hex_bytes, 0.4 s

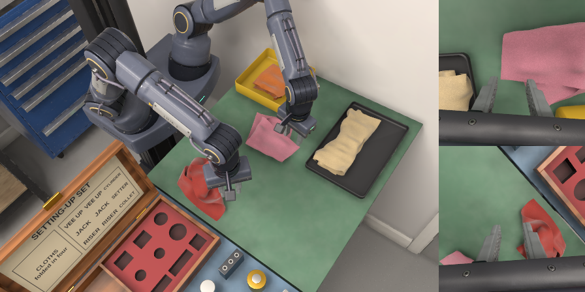R -68 929 477, 0 100 0, -98 0 -20, 30. L 123 1025 701, -4 100 3, -69 -5 73, 40. Camera 1091, -9 83 55, 99 10 0

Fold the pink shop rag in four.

8007FF800800800800B947F07EF8397FD823540A2B
